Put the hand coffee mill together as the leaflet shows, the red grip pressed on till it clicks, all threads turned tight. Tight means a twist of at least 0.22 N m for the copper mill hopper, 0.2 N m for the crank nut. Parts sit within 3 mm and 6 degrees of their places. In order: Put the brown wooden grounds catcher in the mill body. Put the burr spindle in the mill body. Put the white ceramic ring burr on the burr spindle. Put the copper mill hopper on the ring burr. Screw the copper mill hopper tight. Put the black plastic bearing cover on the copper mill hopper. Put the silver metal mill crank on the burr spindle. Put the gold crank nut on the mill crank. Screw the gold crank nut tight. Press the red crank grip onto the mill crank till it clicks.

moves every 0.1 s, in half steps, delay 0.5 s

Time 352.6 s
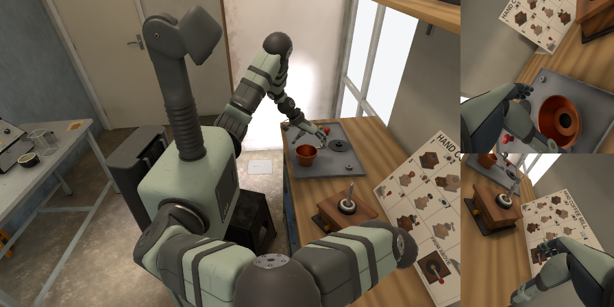C538 R574655331500600500577500564081t513490603i518589604m503590605r489590602e502576279 L563672473500600500403500523081t513523597i518399597m503398598r490397595e528564457

hold
hold
L493504498
L490510497
L492518499
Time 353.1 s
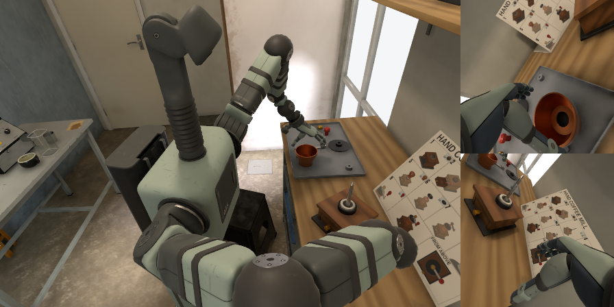C538 R574655331500600500577500564081t513490603i518589604m503590605r489590602e502576279 L563674473500600500403500523081t513523597i518399597m503398598r490397595e529565459

L494522499
L494524499
L496520498
L497516500
L499510498
L499504498
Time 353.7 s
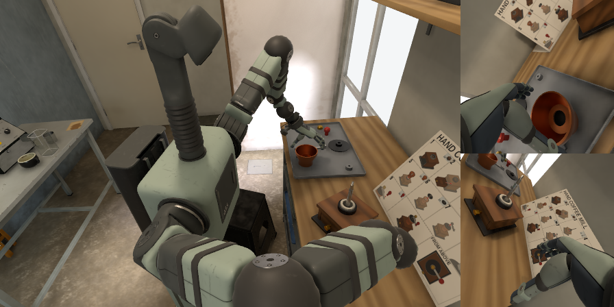C538 R574655331500600500577500564081t513490603i518589604m503590605r489590602e502576279 L562677473500600500403500523081t513523597i518399597m503398598r490397595e530568461

L497500500
hold
hold
Lt500498501i500502501m500502501r500503502
Lt500494503i500506503m500505503r500506504
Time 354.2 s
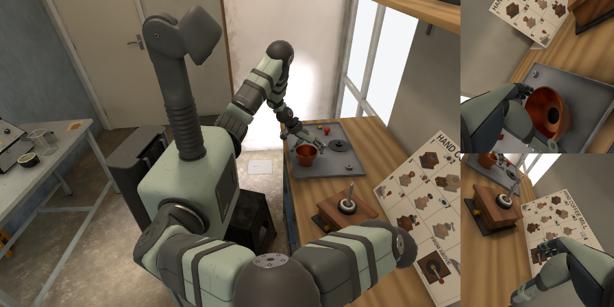C538 R574655331500600500577500564081t513490603i518589604m503590605r489590602e502576279 L562682473500600500403500523081t513523597i518399597m503398598r490397595e531571463

Lt500491505i500509505m500508505r500509506
Lt500489506i500510506m500510506r500511506
Li500509505m500511504r500511504
Lt500502499i500505502m500503501r500504502
Lt500501499i500502500m500498499
Lt500494501i500503501m500498499
Lt500489503i500503501m500501500
